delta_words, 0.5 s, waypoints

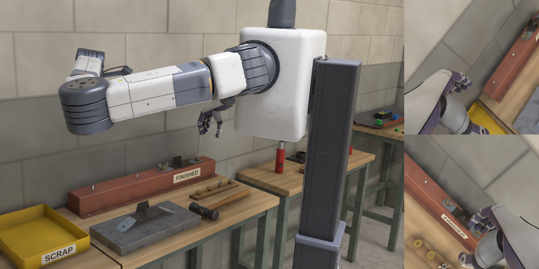R 49 428 1620, 0 100 0, -83 0 56, 53, tips 15 13 124, 21 81 126, 4 81 125, -12 82 122, -27 83 109. L -311 324 1253, 0 100 0, 37 0 -93, 87, tips 15 4 124, 21 -98 125, 4 -98 125, -12 -99 122, -28 -99 105. Base. Camera 669, 1 26 97, 100 -5 0

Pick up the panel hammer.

R right 6 down 70 near 54 cw 2t500500500i500500500m500500500r500500500 L left 16 down 63 near 62 cw 13 open 1t500500500i500500500m500500500r500500500l500500500 B500500500
